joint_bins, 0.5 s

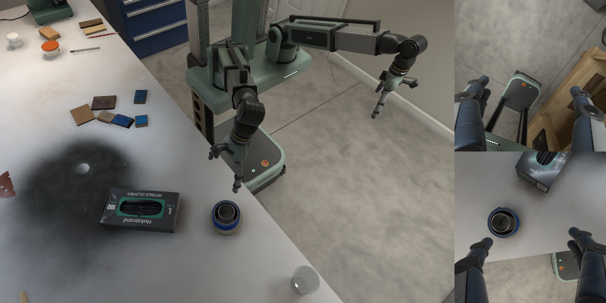R joints 30 112 141 -17 -104 151, 497 -502 1074, -3 -31 -95, -99 10 0, 123, tips 0 -71 145, 12 69 147, -12 70 146. L joints 0 112 153 0 -112 118, 580 170 1073, 0 0 -100, 47 -88 0, 126, tips 0 75 145, 12 -74 147, -12 -74 147. Torso joints 590. Camera 873 -781 1848, -46 35 -82, 58 81 2

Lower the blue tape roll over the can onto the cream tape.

done
